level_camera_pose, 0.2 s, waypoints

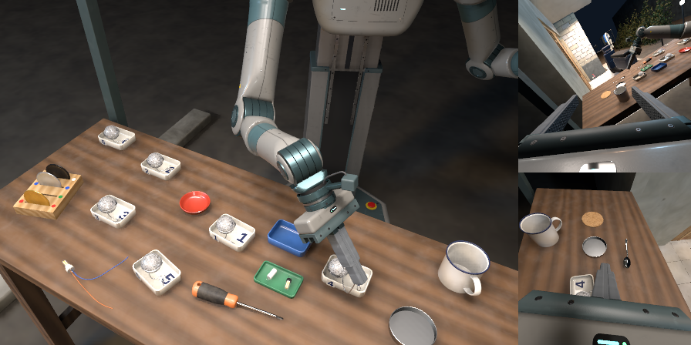R 196 708 487, 46 75 -47, -70 -2 -71, 0. L 684 532 791, -61 19 -77, -69 34 63, 128. Base. Camera 817, 0 67 75, 100 0 0
R549677372546575453430498429000 L671633448439519423431534563128 B500500500

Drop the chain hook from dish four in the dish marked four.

R553672382555575464446499416000
